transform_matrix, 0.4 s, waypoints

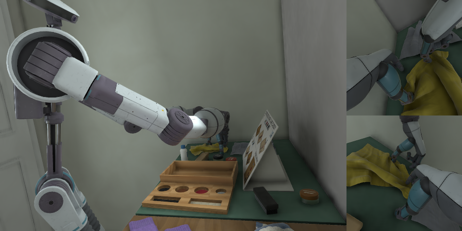R 828 130 18, 0 0 -100, 66 75 0, 63, tips 22 1 152, 21 113 153, 9 54 93. L 890 274 19, 1 0 -100, -93 36 -1, 57, tips 22 -2 151, 22 -103 154, 8 -55 93. Base. Camera 72 -1059 475, 36 92 -15, 92 -38 -13
right matrix: -0.750 0.661 -0.002 0.828 0.661 0.750 0.003 0.130 0.004 0.001 -1.000 0.018; gripper: 0.063; thumb: 0.022 0.001 0.152; index: 0.021 0.113 0.153; middle: 0.009 0.054 0.093
left matrix: -0.365 -0.931 0.007 0.890 -0.931 0.365 -0.002 0.274 -0.001 -0.007 -1.000 0.019; gripper: 0.057; thumb: 0.022 -0.002 0.151; index: 0.022 -0.103 0.154; middle: 0.008 -0.055 0.093
base: 0.000 0.000 0.000

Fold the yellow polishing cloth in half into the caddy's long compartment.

right matrix: -0.750 0.661 -0.002 0.826 0.661 0.750 0.002 0.124 0.002 0.000 -1.000 0.015; gripper: 0.021; thumb: 0.023 0.031 0.152; index: 0.024 0.081 0.152; middle: 0.009 0.054 0.090
left matrix: -0.364 -0.931 0.001 0.898 -0.931 0.364 0.003 0.271 -0.003 0.000 -1.000 0.015; gripper: 0.048; thumb: 0.022 -0.013 0.153; index: 0.021 -0.106 0.155
base: 0.000 0.000 -0.001
